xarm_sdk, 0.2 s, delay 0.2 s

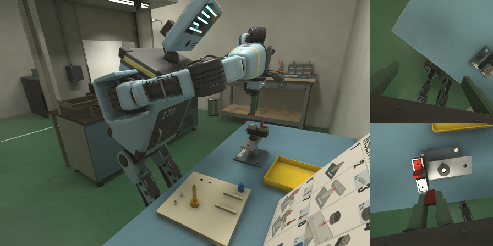R 456 83 204, -2 0 -100, 1 -100 0, 15. L 389 320 295, 0 1 -100, 38 -93 -1, 110. Base. Camera 625 -714 434, -51 79 -34, 85 53 -4
right.set_servo_cartesian([456.4, 83.3, 204.4, 179.8, 1.0, 0.3])
right.set_gripper_position(118)
left.set_servo_cartesian([389.0, 319.9, 295.4, -179.6, -0.1, 22.2])
left.set_gripper_position(850)
base.move(0.0, 0.0, 0.0)

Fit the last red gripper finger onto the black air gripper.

right.set_servo_cartesian([460.3, 106.6, 161.9, 180.2, 0.8, -4.3])
right.set_gripper_position(72)
left.set_servo_cartesian([389.0, 319.6, 295.7, -179.7, -0.1, 22.2])
base.move(-0.1, -0.2, 0.0)
